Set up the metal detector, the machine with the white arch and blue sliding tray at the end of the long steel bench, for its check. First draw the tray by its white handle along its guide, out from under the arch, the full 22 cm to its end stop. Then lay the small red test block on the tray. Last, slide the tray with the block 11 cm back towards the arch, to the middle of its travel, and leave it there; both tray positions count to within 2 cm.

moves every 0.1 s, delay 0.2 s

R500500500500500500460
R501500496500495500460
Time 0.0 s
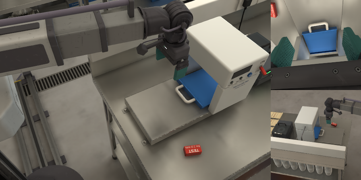C550 R526645393500600500453500588094e502596386

R503500490500488499460
R506500482500478499500
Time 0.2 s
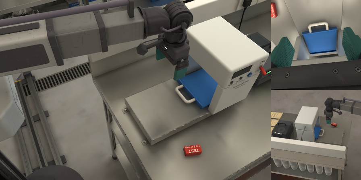C550 R526645393500600500453500588094e502596386

R508500475499471499500
R513500474499465498460
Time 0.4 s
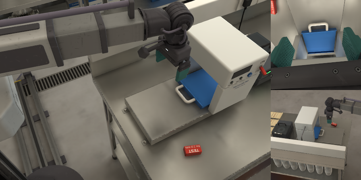C550 R527645390501600500444500583092e503596384

R519500478499463498460
R523500492499461498462
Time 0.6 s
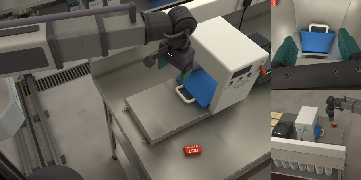C550 R529645385501600500427501568074e504596380

R522500510499461498500
R519500525499460498500
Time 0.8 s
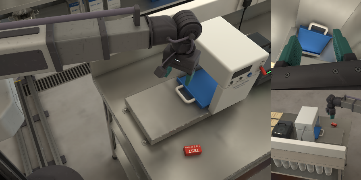C550 R533645381503600500412502547056e506596376

R514500531499460498500
R512500531500462498500
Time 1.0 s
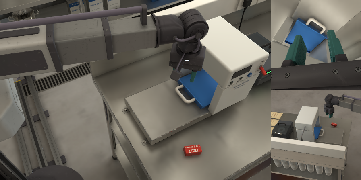C550 R537645382504600500404503527043e510596377

R509500530500464498500
R507500525500470498500
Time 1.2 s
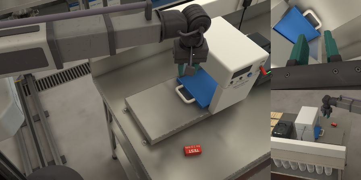C550 R540645390505600501400505493032e513596382

R505500520500477499500
R503500512500487499500
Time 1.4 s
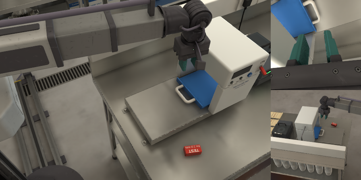C550 R542645396506600502405506469032e515596387

hold
R500500501500499500500
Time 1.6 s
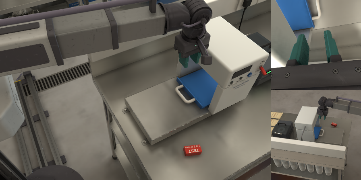C550 R543645399506600503411506455032e516596390

hold
hold
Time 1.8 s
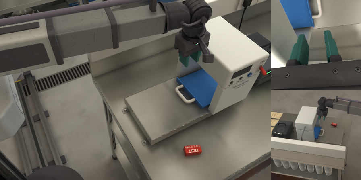C550 R543645400506600503412507454032e516596391

hold
R500503499e499503499
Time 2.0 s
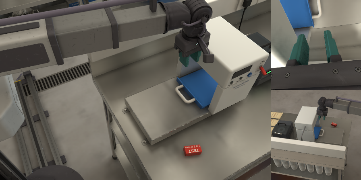C550 R543645400506600503412507453032e516596391

R500508499e499509499
R500515500e499515499
R500521500e499520500
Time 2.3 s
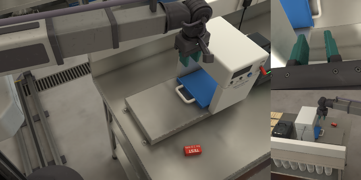C550 R543645400506600503412507454032e516596391

R500526500e500523500
R500530500e500524500
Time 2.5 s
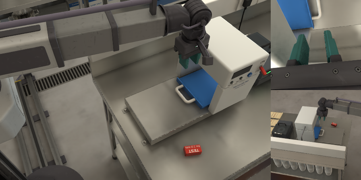C550 R543647400506600503412507454032e516599391

R500531500e500524500
R500530500e500524500
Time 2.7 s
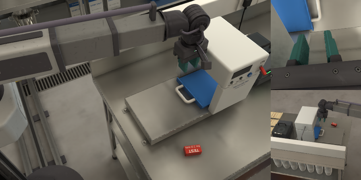C550 R543652400506600503412507454032e516604391

R500531500e500524500
R500530500e500524500
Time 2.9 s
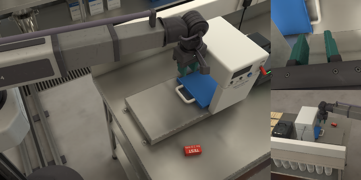C550 R543657400506600503412506454032e517609391

R500530500e499524500
R500531500e500524500
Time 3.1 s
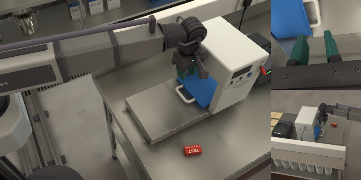C550 R543662400506600503412506454032e517614391

R500530500e500524500
R500531500e500524500
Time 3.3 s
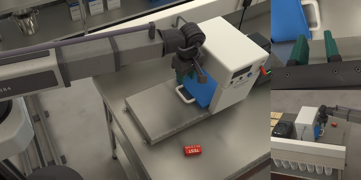C550 R543666400506600503412506454032e517619391

R500530500e499524500
R500531500e500524500
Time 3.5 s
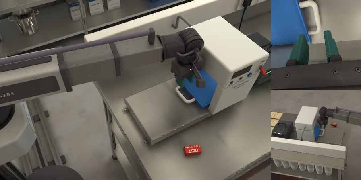C550 R543672400506600503412506454032e517624391

R500530500e500524500
R500530500e500524500
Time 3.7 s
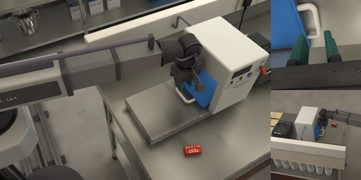C550 R543677400506600503412506454032e517629391

R500530500e500524500
R500528500e499524500
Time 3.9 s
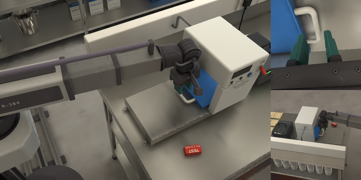C550 R543682400506600503412506454032e517634391

R500523500e499523499
R500516500e499516500
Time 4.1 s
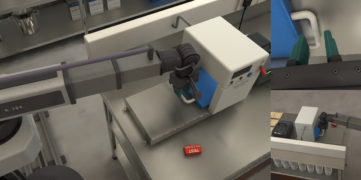C550 R543687400506600503412506454032e517639391

R500507500
hold
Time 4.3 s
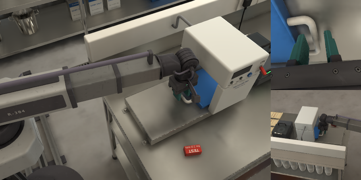C550 R543692400506600503412507454032e516644391

hold
hold
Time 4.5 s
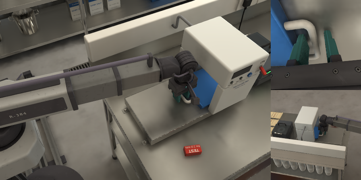C550 R543694400506600503412507454032e516645391

R500501500500500500468
hold
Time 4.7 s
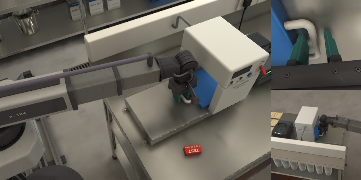C550 R543694400506600503412507454032e516645391

hold
hold
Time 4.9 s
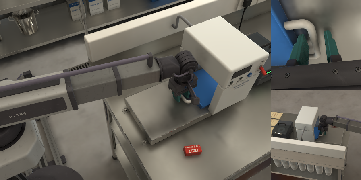C550 R543694400506600503412507454032e516645391

hold
hold
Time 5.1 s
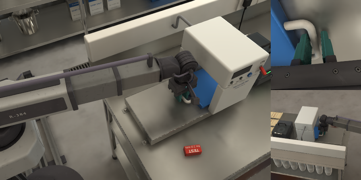C550 R543694400506600503412507454017e516645391

R499500500
R492500496
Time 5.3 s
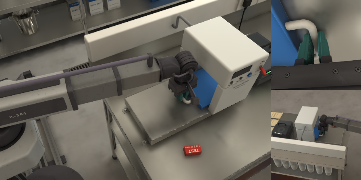C550 R543694400506600503411507454012e516645391

R484500491
R472500485500498501500
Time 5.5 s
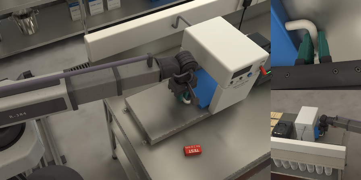C550 R543694400506600503411507455012e516645391

R464500481
R458500477499498502500
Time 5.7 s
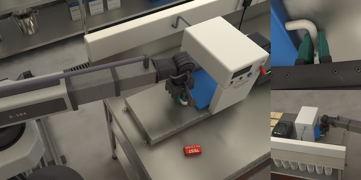C550 R539694398506600503411507455012e513645390

R454500476
R453500475499498503500
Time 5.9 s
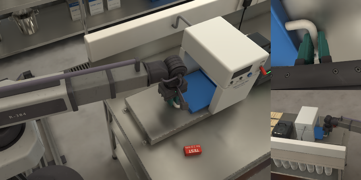C550 R531694394506600503411507455012e507645386

R453500475498498503500
R452500474
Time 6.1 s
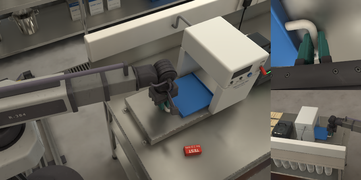C550 R524694390505600503411506455012e498645382

R453500475498499502500
R459500478498499502500
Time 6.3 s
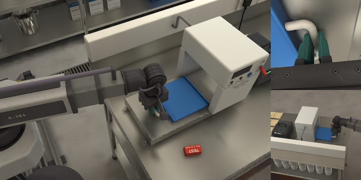C550 R512694384503600502411504454012e489645378

R467500483498498502500
R478500488498498502500
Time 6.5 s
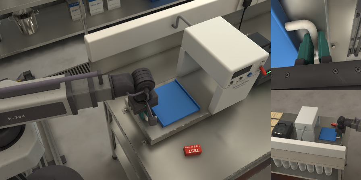C550 R505694380503600502411503455012e479645373

R486500493498498502516
R494500497
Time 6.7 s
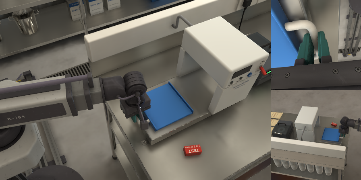C550 R497694375502600502411502455012e473645370

R497500499
hold
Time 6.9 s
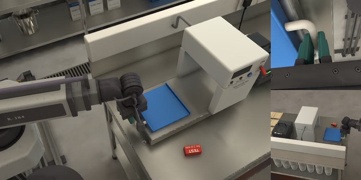C550 R495694375501600501411502455012e470645369

hold
R500499500499499500500
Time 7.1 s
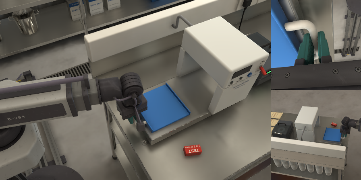C550 R495694374500600501411501454015e470645369

hold
hold
